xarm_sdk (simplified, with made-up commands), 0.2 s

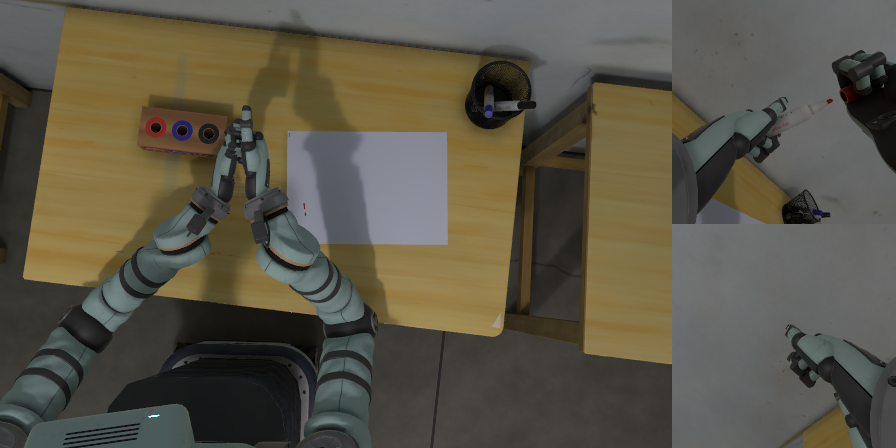R 581 -60 366, 43 89 18, 90 -43 -4, 0, tips 45 84 66, 19 40 48, 4 39 46. L 581 -138 248, 28 -95 16, -96 -27 8, 0, tips 54 -80 67, 19 -35 49, 4 -38 47. Base. Camera 362 -246 1398, 9 1 -100, 3 -100 0
right.set_servo_cartesian([580.8, -60.1, 365.8, -12.1, -79.3, -103.4])
right.set_gripper_position(0)
right.move_thumb(45.4, 83.9, 65.6)
right.move_index(19.2, 39.8, 48.0)
right.move_middle(4.0, 38.6, 45.8)
left.set_servo_cartesian([580.7, -138.5, 248.3, 25.7, -79.9, 80.3])
left.set_gripper_position(0)
left.move_thumb(54.2, -80.4, 66.7)
left.move_index(19.0, -35.3, 49.3)
left.move_middle(4.0, -38.0, 46.8)
base.move(0.0, 0.0, 0.0)

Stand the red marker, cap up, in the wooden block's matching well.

right.set_servo_cartesian([581.2, -59.6, 365.6, -12.1, -79.4, -103.4])
right.move_thumb(45.3, 83.9, 65.7)
right.move_index(19.5, 44.0, 46.3)
right.move_middle(4.1, 43.0, 44.0)
left.set_servo_cartesian([579.4, -140.6, 260.6, 24.6, -79.9, 81.5])
left.move_thumb(53.8, -80.2, 67.4)
left.move_index(19.7, -39.0, 46.6)
left.move_middle(4.0, -41.5, 43.8)
